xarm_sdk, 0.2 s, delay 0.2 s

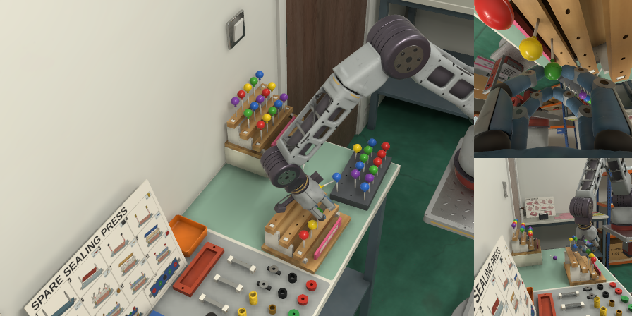R 596 314 124, -27 -44 -86, 84 -55 2, 20, tips 19 -18 146, 18 18 146, -18 5 146, -18 -6 146. Base. Camera 158 1352 1350, 41 -61 -68, -86 -51 -7
arm.set_servo_cartesian([596.3, 313.6, 123.7, 178.6, 30.8, 56.1])
arm.set_gripper_position(135)
arm.move_thumb(18.6, -17.7, 146.3)
arm.move_index(18.4, 18.4, 146.4)
arm.move_middle(-18.4, 5.0, 145.8)
arm.move_ring(-18.4, -6.0, 145.7)
base.move(0.0, 0.0, 0.0)

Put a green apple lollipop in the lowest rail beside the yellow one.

arm.set_servo_cartesian([592.8, 318.7, 117.9, 173.9, 31.6, 53.6])
arm.set_gripper_position(150)
arm.move_thumb(18.6, -18.9, 146.3)
arm.move_index(18.4, 19.5, 146.4)
arm.move_middle(-18.4, 6.2, 145.9)
arm.move_ring(-18.4, -7.1, 145.7)
